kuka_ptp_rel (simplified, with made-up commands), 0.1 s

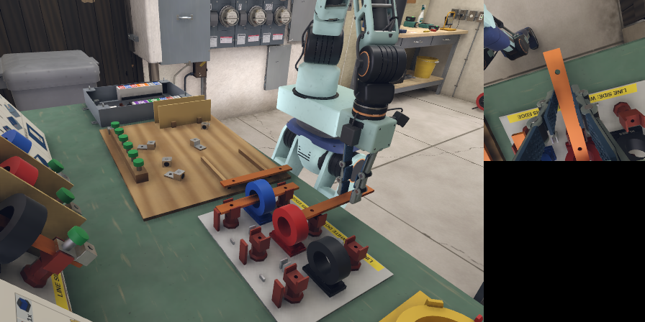R joints -47 28 12 117 -8 37 66, 256 361 88, -2 0 -100, 4 100 0, 25. Torso joints 412. Base. Camera 816 727 491, -50 -72 -48, -83 55 5

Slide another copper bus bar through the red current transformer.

PTP_REL {A1 0.93, A2 0.51, A3 -0.15, A4 -0.96, A5 -0.02, A6 0.44, A7 -1.14}
GRIP(1.7)
